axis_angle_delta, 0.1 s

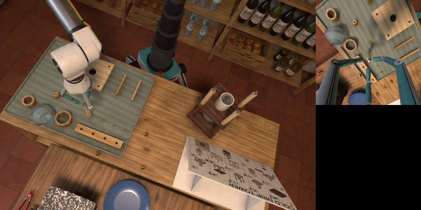R 313 -641 176, 0 0 -100, 41 91 0, 35, tips 0 -24 200, 21 12 199, -20 12 199. Base. Camera 709 -683 1037, -27 31 -91, 50 85 15

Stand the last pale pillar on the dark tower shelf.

position: 0.0 0.0 -0.4; gripper: 3.4; thumb: 0.0 0.0 0.0; index: 0.0 0.0 0.0; middle: 0.0 0.0 0.0
